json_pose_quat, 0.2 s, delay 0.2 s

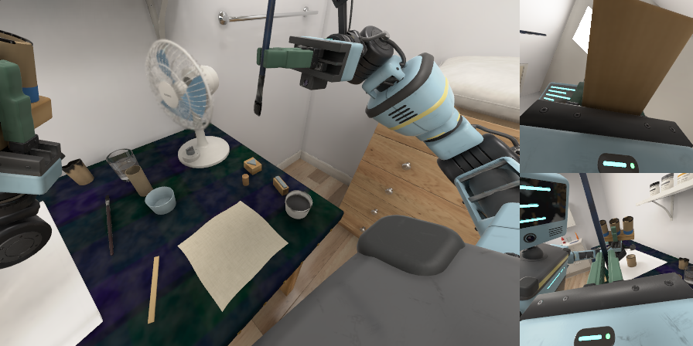R 446 -227 1185, 7 99 10, 100 -7 -4, 8. L 501 65 1206, -1 -45 89, 29 85 43, 50. Base. Head -34 43. Camera 204 -47 1249, 60 -41 -68, -56 -83 0
{"right": {"position": [0.446, -0.227, 1.185], "rotation": [0.516, -0.498, -0.448, -0.533], "gripper": 0.008}, "left": {"position": [0.501, 0.065, 1.206], "rotation": [0.962, 0.230, 0.030, -0.143], "gripper": 0.050}, "base": [0.000, 0.000, 0.000], "head": [-0.598, 0.750]}

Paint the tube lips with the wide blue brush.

{"right": {"position": [0.445, -0.183, 1.279], "rotation": [0.583, -0.407, -0.388, -0.586], "gripper": 0.000}, "left": {"position": [0.501, 0.065, 1.207], "rotation": [0.962, 0.231, 0.030, -0.144], "gripper": 0.040}, "head": [-0.596, 0.748]}
